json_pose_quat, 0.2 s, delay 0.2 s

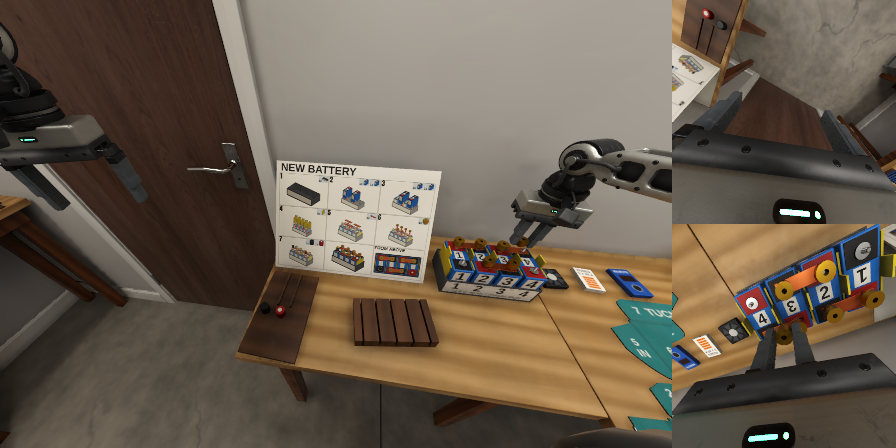R 407 -515 153, 0 0 -100, 48 88 0, 23. L 490 320 322, 0 0 -100, 0 100 0, 110. Base. Camera 122 -15 540, 73 -13 -67, -17 -98 0
{"right": {"position": [0.407, -0.515, 0.153], "rotation": [0.000, -0.246, -0.969, -0.002], "gripper": 0.023}, "left": {"position": [0.490, 0.320, 0.322], "rotation": [0.000, -0.001, 1.000, 0.000], "gripper": 0.110}, "base": [0.000, 0.000, 0.000]}

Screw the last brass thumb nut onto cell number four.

{"right": {"position": [0.411, -0.552, 0.138], "rotation": [0.003, -0.174, -0.985, 0.000], "gripper": 0.013}}
